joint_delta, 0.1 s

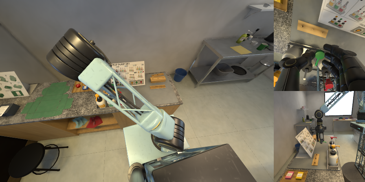R joints -56 45 -41 101 34 51 82, 654 281 218, -4 -5 -100, 12 -99 5, 28, tips 0 -25 176, 30 21 177, 0 27 179, -30 21 177. Torso joints 659. Base. Camera 10 185 940, 56 -15 -81, -26 -97 0

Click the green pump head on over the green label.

R446455478540473507533485t500504499i500500500m500492498r500500500 B500500500
